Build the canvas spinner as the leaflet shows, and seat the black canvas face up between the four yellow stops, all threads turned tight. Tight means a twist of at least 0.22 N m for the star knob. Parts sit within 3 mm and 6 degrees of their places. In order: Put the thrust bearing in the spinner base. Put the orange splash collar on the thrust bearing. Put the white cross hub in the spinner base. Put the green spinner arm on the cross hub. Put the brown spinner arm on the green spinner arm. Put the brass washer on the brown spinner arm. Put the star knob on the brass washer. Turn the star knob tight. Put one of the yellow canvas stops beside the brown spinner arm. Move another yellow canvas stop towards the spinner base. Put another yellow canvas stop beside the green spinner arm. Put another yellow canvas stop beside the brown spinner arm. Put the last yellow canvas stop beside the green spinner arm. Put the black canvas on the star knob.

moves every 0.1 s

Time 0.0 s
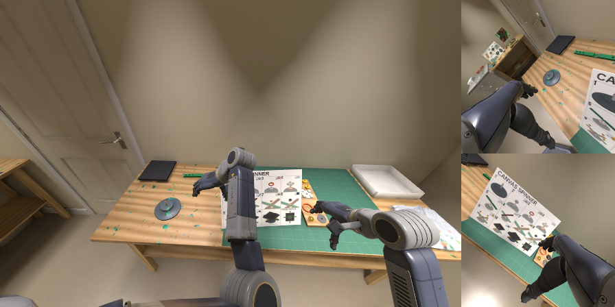C537 R577624316499600501494499600096t515488623i521606624m504606625r487607622l472604602e592629237 L483623349500600500595500468096t515512623i521394624m504394625r487393622l472396602e509601267 E503536

R499499499 L499499499
hold
L500497501501501499500
L501494505502503498500e498500505
L502490509502504496500e496500509
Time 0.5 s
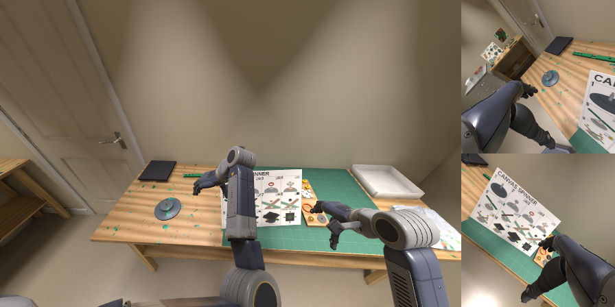C537 R577624316499600501494499600096t515488623i521606624m504606625r487607622l472604602e592629238 L483621351501600501594499466096t515512623i521394624m504394625r487393622l472396602e509601268 E503536

L503486512503506495500e495499513
L504481516504509495500e494498514
L505477519505511494500e492498517
L507472521506513494500e490498520
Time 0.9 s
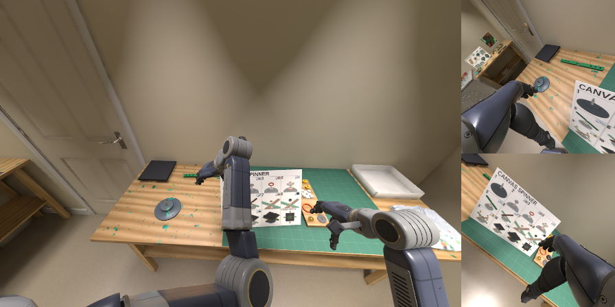C537 R577624316499600501494499600096t515488623i521606624m504606625r487607622l472604602e592629237 L486614358510599506589494454096t515512623i521394624m504394625r487393622l472396602e506600274 E503536

L507467522508515495500e488498522
L508463522509518496500e486497523
L508459521510520497500e484497525
L509456519510522499500e481496526
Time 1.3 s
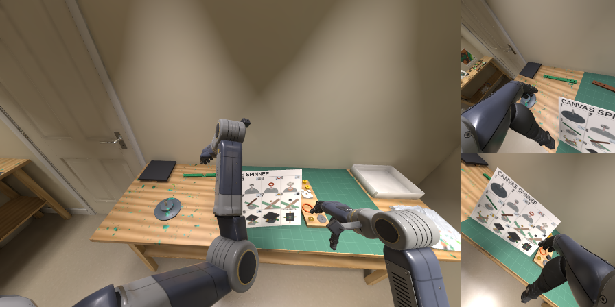C537 R577624316499600501494499600096t515488623i521606624m504606625r487607622l472604602e592629237 L491598369518597514573497431096t515512623i521394624m504394625r487393622l472396602e500599284 E503536

L510455517511524502500e478496527
L511455514512526505500e475496527
L511457510512527508500e472496526
L509460506512525510500e469495526
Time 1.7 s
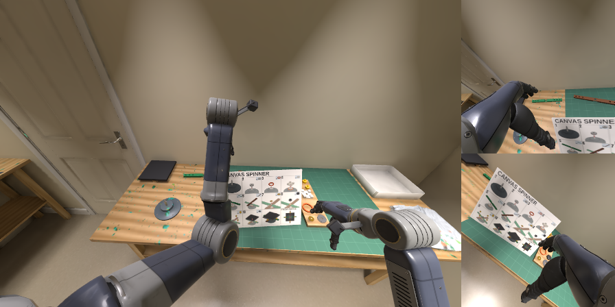C537 R577624316499600501494499600096t515488623i521606624m504606625r487607622l472604602e592629237 L496578376517596523540515410096t515512623i521394624m504394625r487393622l472396602e490597296 E503536

L505464502511522511500e465496525
L500470498511518511500e462496523
L495476496510514511500e459496520
L493484494508511511500e457496518
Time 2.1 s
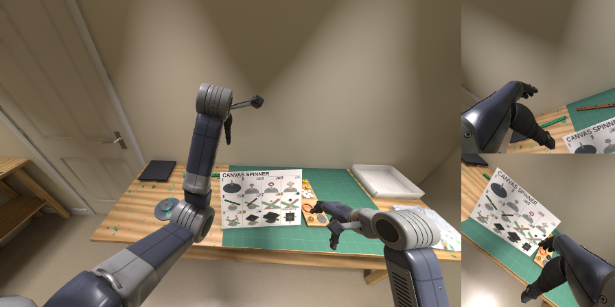C537 R577624316499600501494499600096t515488623i521606624m504606625r487607622l472604602e592629237 L497565377508593535509534407096t515512623i521394624m504394625r487393622l472396602e473595306 E503536

L493493493505510511500e456495515
L493502492503509512500e456494512
L492510490500509513500e456495508
L491519490498509514500e458495505
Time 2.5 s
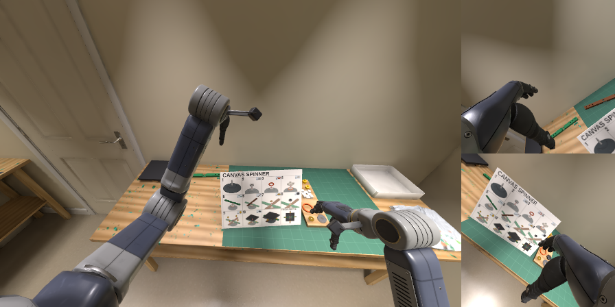C537 R577624316499600501494499600096t515488623i521606624m504606625r487607622l472604602e592629237 L494564374496592540491539408096t515512623i521394624m504394625r487393622l472396602e454593311 E503536

L489524490496508514500e459495502
L487529489494507514500e462494500
L484531489492505513500e464494498
L482533489491504511500e467494496
